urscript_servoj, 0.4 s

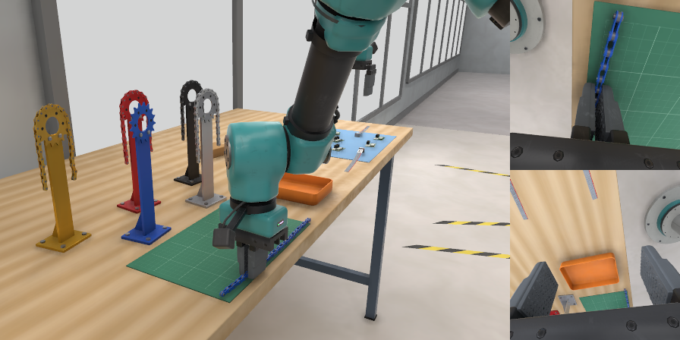R joints 5 31 78 -22 70 -87, 663 -439 226, 0 -1 -100, -100 1 0, 94. L joints -17 45 110 -34 36 -45, 600 102 15, 0 0 -100, 100 -2 0, 5. Camera 276 618 377, 50 -81 -32, -85 -53 1
servoj([0.0948, 0.5493, 1.3586, -0.3782, 1.2178, -1.5257]) # right
rq_move(1) # right
servoj([-0.2979, 0.7774, 1.9206, -0.5855, 0.6366, -0.7861]) # left
rq_move(240) # left

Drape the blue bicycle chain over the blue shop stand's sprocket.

servoj([-0.3497, 0.6760, 1.8809, -0.5136, 0.7738, -0.8390]) # left
rq_move(255) # left
